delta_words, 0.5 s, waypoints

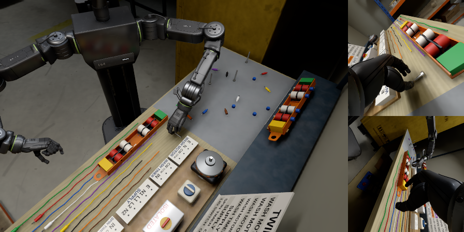R -455 777 399, 37 88 -30, 80 -14 58, 31, tips 13 10 105, 13 69 106, 5 37 62, -8 33 55, -18 32 50. L 7 846 579, 0 100 0, 62 0 78, 21, tips 12 -22 104, 20 -56 105, 5 -56 105, -8 -34 55, -18 -33 50. Base. Camera 1748, 1 79 61, 100 -1 0

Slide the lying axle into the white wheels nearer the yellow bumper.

R right 0t500499500i500500500m500500500r500500499l500500500 L left 11 down 31 away 10 close 10t500495500i500504500m500505500r500500501l500500500 B500500500
